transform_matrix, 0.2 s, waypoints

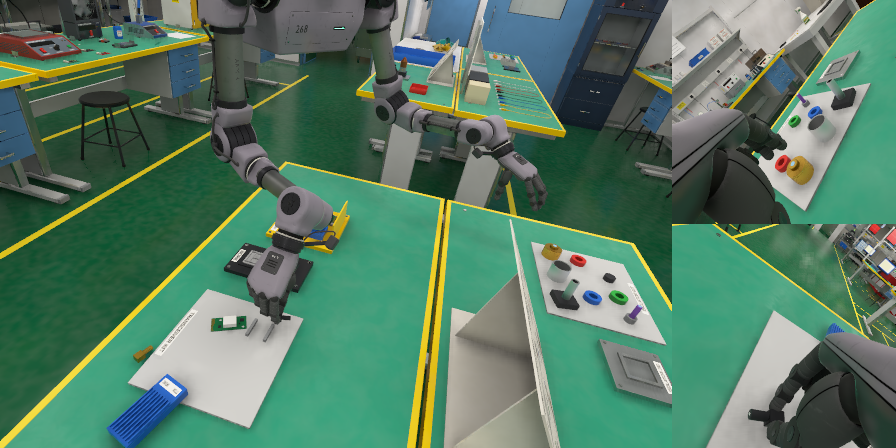R 392 -361 42, 0 0 -100, 36 -93 0, 0, tips 14 35 124, 21 56 125, 5 44 66, -12 41 58, -27 38 54. L 546 389 128, 25 6 -97, -97 8 -24, 96, tips 15 12 123, 26 -105 124, 5 -106 125, -16 -106 122, -40 -102 103. Base. Camera 816 -712 641, -54 63 -56, 70 70 11
right matrix: 0.934 0.358 0.004 0.392 0.358 -0.934 0.001 -0.361 0.004 0.001 -1.000 0.042; gripper: 0.000; thumb: 0.014 0.035 0.124; index: 0.021 0.056 0.125; middle: 0.005 0.044 0.066; ring: -0.012 0.041 0.058; little: -0.027 0.038 0.054
left matrix: -0.067 -0.966 0.250 0.546 -0.995 0.084 0.059 0.389 -0.078 -0.245 -0.966 0.128; gripper: 0.096; thumb: 0.015 0.012 0.123; index: 0.026 -0.105 0.124; middle: 0.005 -0.106 0.125; ring: -0.016 -0.106 0.122; little: -0.040 -0.102 0.103
base: 0.000 0.000 0.000

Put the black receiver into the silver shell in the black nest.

right matrix: 0.814 0.580 -0.001 0.376 0.580 -0.814 -0.005 -0.355 -0.004 0.003 -1.000 0.053; thumb: 0.017 0.046 0.120; index: 0.020 0.043 0.120; middle: 0.005 0.044 0.064; ring: -0.011 0.041 0.057; little: -0.027 0.038 0.053
left matrix: -0.067 -0.966 0.250 0.545 -0.995 0.084 0.060 0.389 -0.078 -0.244 -0.966 0.128
